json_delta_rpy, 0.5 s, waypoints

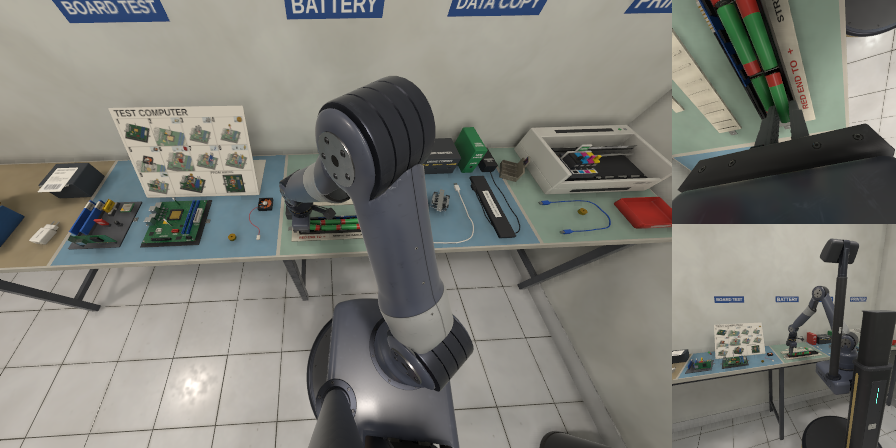R 390 300 841, 13 6 -99, -99 -11 -13, 17. Base. Head 5 58. Camera 9 161 1479, 53 5 -85, 9 -100 0

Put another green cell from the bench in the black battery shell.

{"arm": {"position": {"x": 0.0, "y": -3.8, "z": -3.8}, "rotation": {"roll": 0.4, "pitch": 0.1, "yaw": 0.0}, "grip": 0.29}}
